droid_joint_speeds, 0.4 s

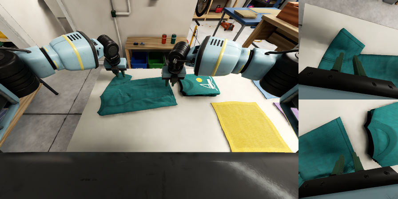R joints 117 25 -100 84 -97 75 -119, 594 -120 878, 17 0 -99, 0 -100 1, 26. L joints 116 25 -101 68 84 -70 46, 670 180 881, 24 0 -97, 1 -100 0, 29. Torso joints 409. Base. Head 0 55. Camera 185 0 1304, 57 0 -82, 0 -100 0

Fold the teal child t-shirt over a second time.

[-0.07, -0.15, 0.02, -0.37, -0.07, -0.16, -0.31, 0.76, -0.06, -0.12, -0.01, -0.29, -0.10, 0.07, 0.12, 0.73, 0.000, 0.000, 0.000, 0.000, 0.00, 0.00]
